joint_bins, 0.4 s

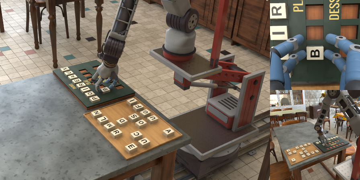R joints -15 36 118 -36 36 -134, 756 30 41, 0 -36 -93, -100 0 0, 42, tips 18 -29 147, 18 29 146, -18 27 146, -18 -27 146. Torso joints 388. Base. Camera 1491 1342 936, -49 -70 -52, -83 55 4

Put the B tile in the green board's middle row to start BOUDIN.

126 121 127 134 135 122 85 128 128 128 128 128 128 128 130 129 128 127 129 128 128 128 128
